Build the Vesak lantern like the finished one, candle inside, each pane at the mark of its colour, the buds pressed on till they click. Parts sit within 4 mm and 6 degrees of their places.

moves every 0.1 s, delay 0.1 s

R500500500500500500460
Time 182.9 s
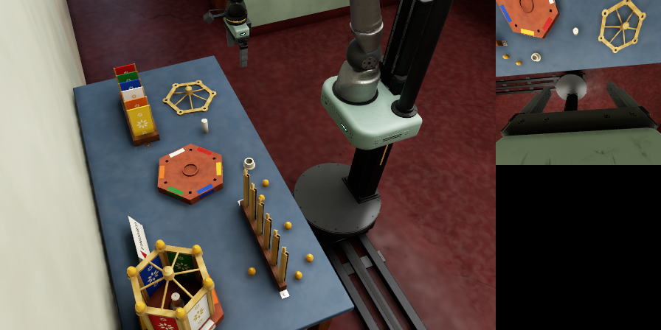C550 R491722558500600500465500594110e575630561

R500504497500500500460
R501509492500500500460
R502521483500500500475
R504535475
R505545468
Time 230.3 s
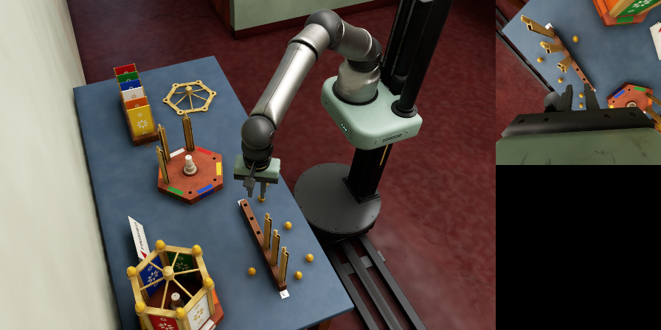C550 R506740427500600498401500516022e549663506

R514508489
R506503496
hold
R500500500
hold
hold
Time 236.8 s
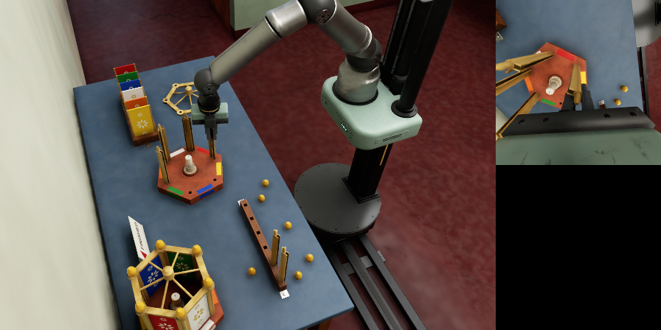C550 R470762503500600499600500506010e544655522

R500505500
R500504500
hold
hold
R500501499500500500512
hold
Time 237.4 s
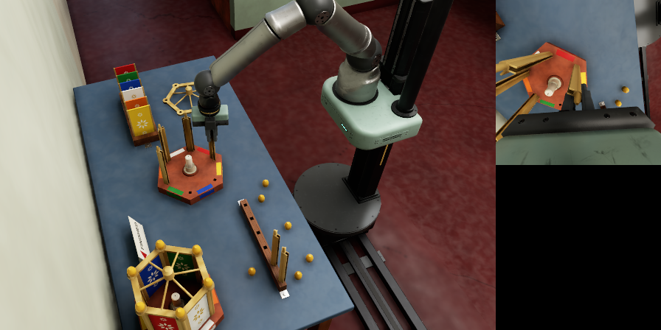C550 R470764503500600500600500506010e544656522

hold
hold
hold
hold
hold
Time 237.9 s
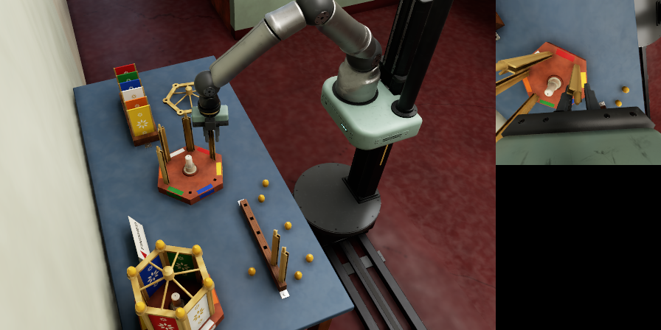C550 R470764503500600499600500506022e544656522

R500492500
R500482500
R500467500
R500457499
R503457494500499500500
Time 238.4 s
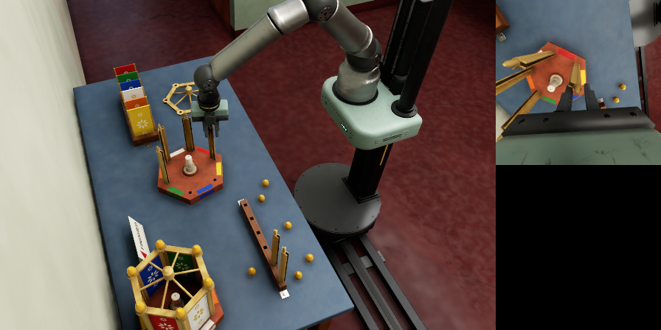C550 R470753503500600499600500506022e548651525

R508465485500497500500
R516474469501493499500
R523482454501490499500
R526490447500488500500
R527494446500487500500
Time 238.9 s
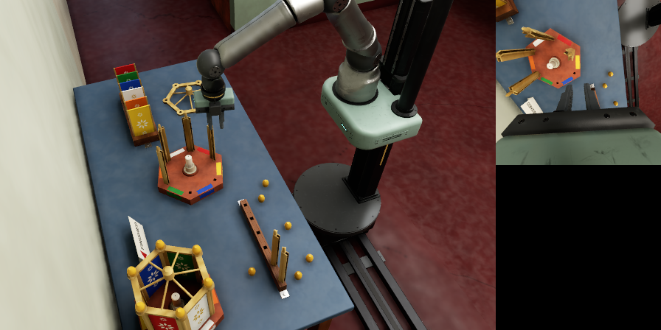C550 R477738490500600500599500516022e555648523

R528498445500486500500
R528501444500485500500
R527502445500485500500
R527502445500485500500
R528504445500485500500
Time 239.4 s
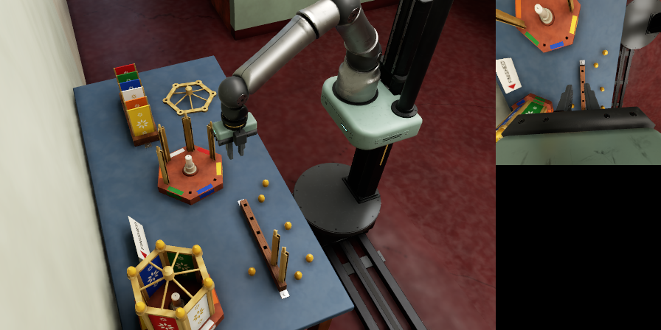C550 R492737459500600500591500542022e559651513

R527504445499485500500
R527504445499486500500
R527504445500487500500
R527505445500487500500
R526506446500488500500
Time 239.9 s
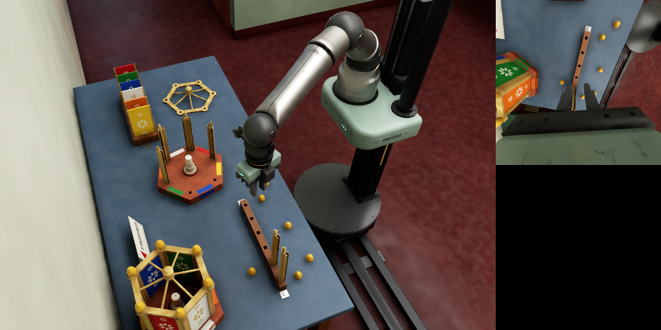C550 R509739425500600500574500567022e561667495

R523505453500490500500
R519505461499493500500
R513504473499496500500
R507505485
R503503494
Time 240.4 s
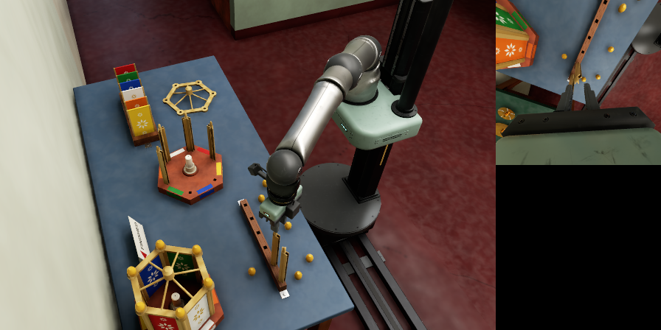C550 R519742404500600500564500577022e561685483

hold
hold
hold
hold
R500507500
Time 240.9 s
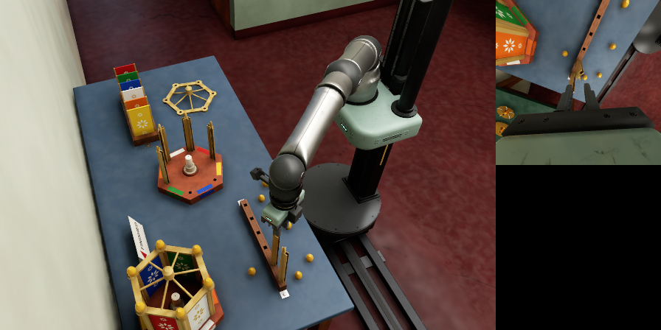C550 R519742403500600500564500577022e561685483

R500516499
R500527499
R500535500
R501534500
R501528500
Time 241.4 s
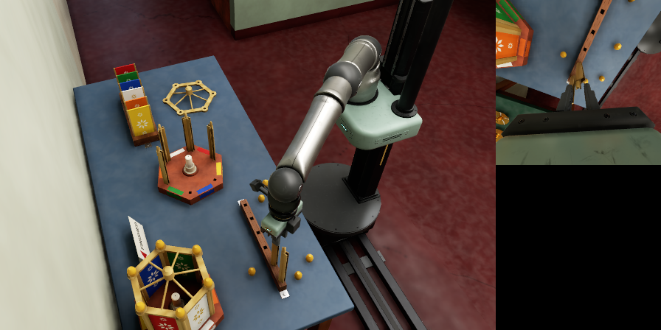C550 R519757403500600500564500577022e562687482

R500520500
R500513500
hold
R500501500
hold
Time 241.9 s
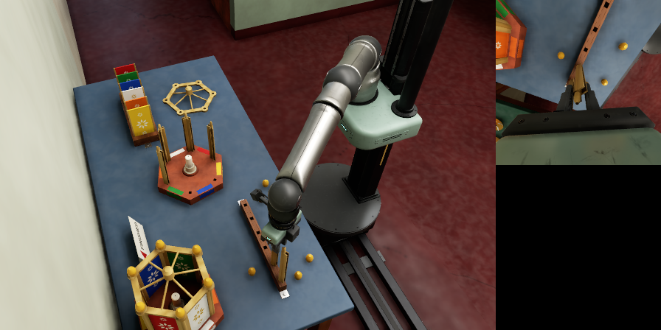C550 R520763403500600500564500577022e562689481

R500500500500500500478
hold
hold
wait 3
R500492500
R500482500
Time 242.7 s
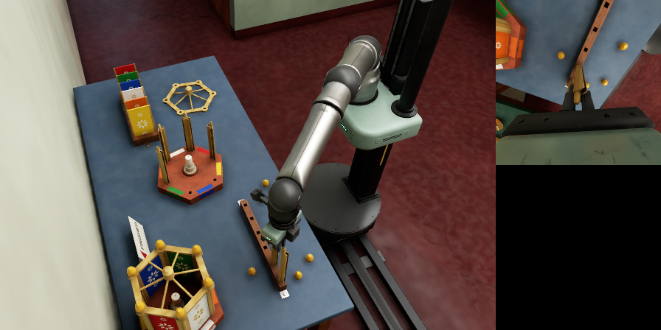C550 R520763403500600500564500577010e562689481

R499468500500499500500
R497458503500498500500
R490458511500493500500
R481465521500488500500
R469476532500483500500
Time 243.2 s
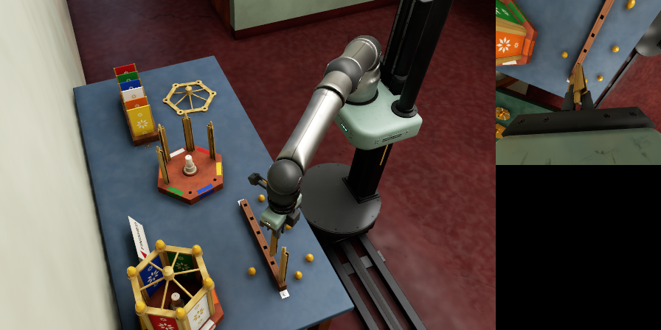C550 R516744406500600500557500582010e560680486

R461485540500480500500
R458493544501479500500
R458499544501477500500
R458502544500475500500
R458504544500475500500
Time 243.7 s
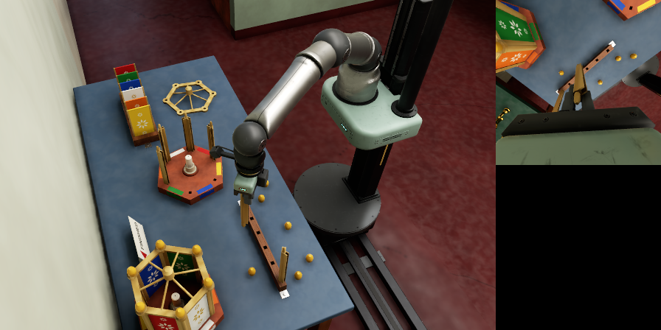C550 R495739429500600500520500598010e550669500

R459505544500475500500
R458507544501474500500
R458508544501475500500
R459510543500477500500
R460513543500478500500
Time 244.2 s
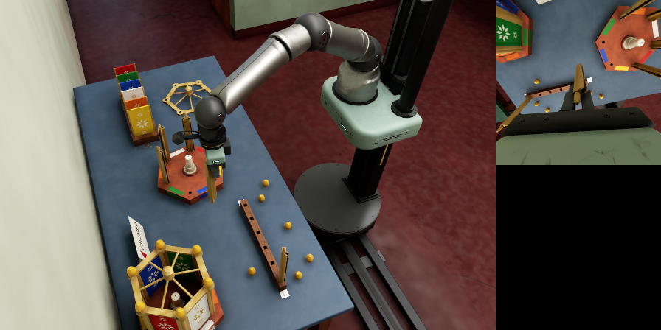C550 R474742451500600500477500597010e540668511

R462516542500480500500
R469521534500484500500
R478524524500489501500
R488521512500494501500
R496515504
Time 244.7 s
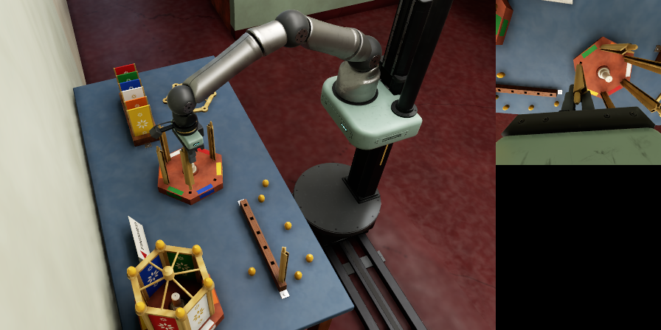C550 R456752471500600500446500584010e529672520

R500508500
hold
hold
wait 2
R500501501
R501503501
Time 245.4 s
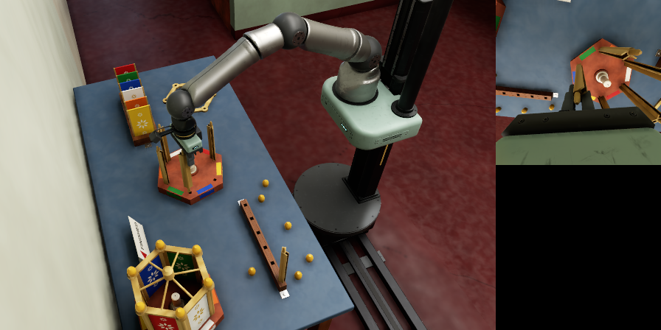C550 R455756472500600500445500583010e528674520

R501505501500500499500
R500505500
R500505500
R500504500
R500505500
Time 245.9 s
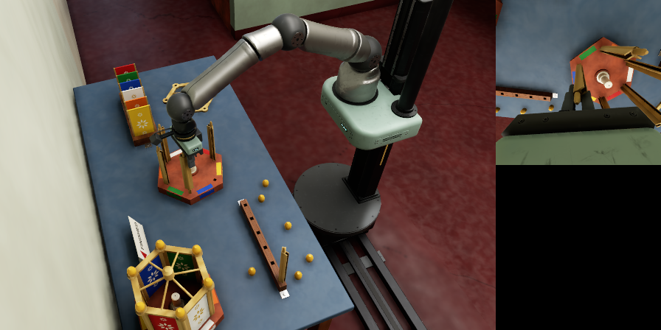C550 R455759472500600500445500583010e527675520

R500505500
R500505500
R500505500
R500505500
R500504500
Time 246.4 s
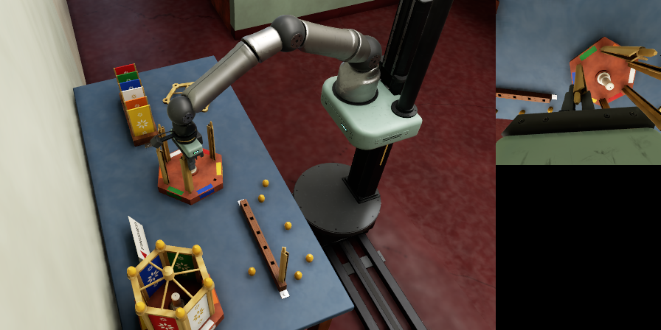C550 R455762472500600500445500583010e527676520

R500505500
R500505500
R500504500
hold
hold
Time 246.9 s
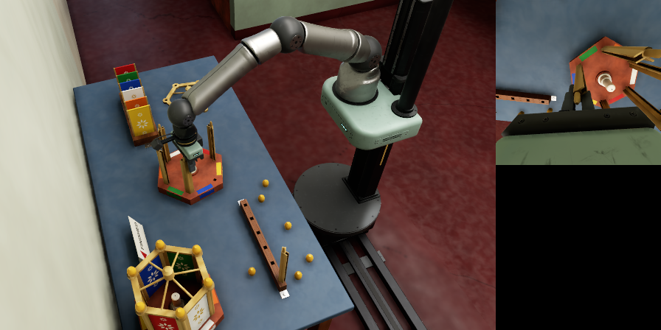C550 R455764472500600500445500583010e526676520

hold
R500500500500500500512
hold
hold
hold
hold
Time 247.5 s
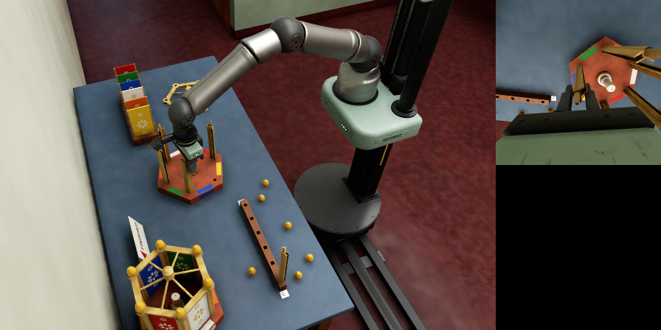C550 R455764472500600500445500583022e526676520

hold
hold
R500492500
R500480500
R500463500
R501451499
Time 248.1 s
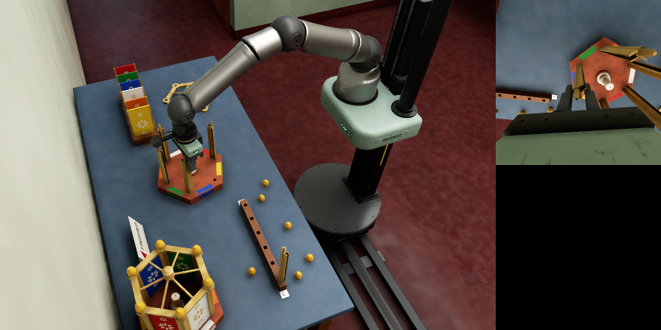C550 R455760472500600500445500583022e527675520

R508451493500501501500
R517459484500502502518
R531472472499502502500
R541483463499503502500
R545492457499504503500
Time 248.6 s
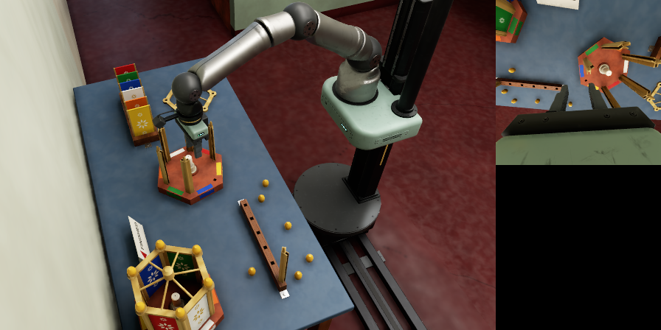C550 R465736463497600499447500585040e539663518

R545498454499504503500
R545501453498504503500
R545503452498504504500
R544504453498505504500
R543505451498505504500
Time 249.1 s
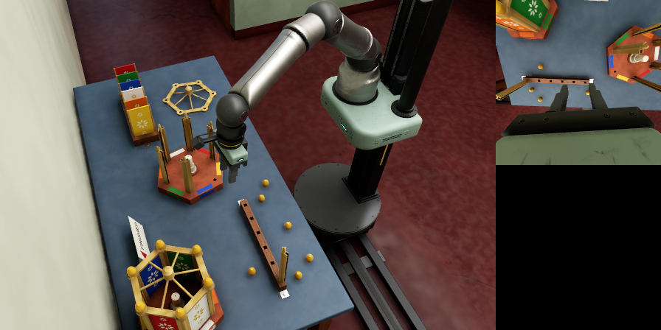C550 R490736437490599497454499589040e553660507

R541506451498504503500
R541506450497504503500
R540506450498504503500
R540506450498503503500
R535507455498503503500
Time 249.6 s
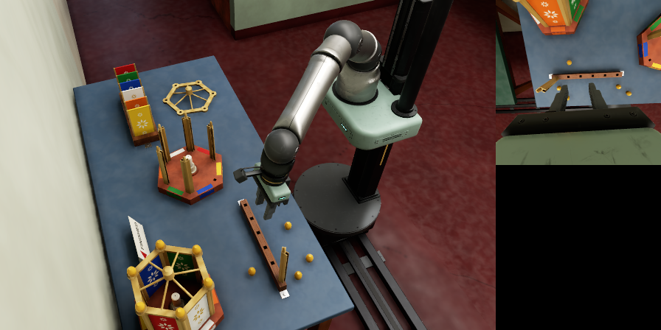C550 R511738412484599494461499592040e562667495

R529506463
R520506474499501501500
R511506485
R505503494
R501501498
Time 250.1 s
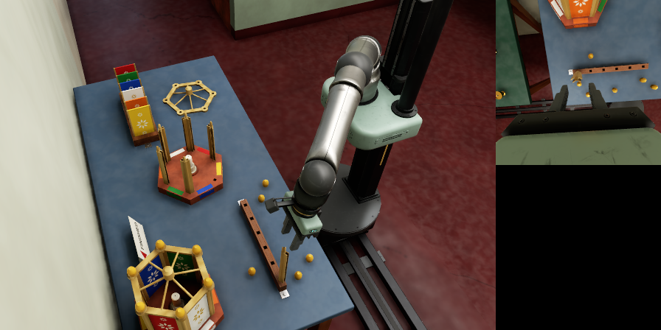C550 R525742394481598493465500594040e568680483

hold
hold
hold
R498507500
R497516499
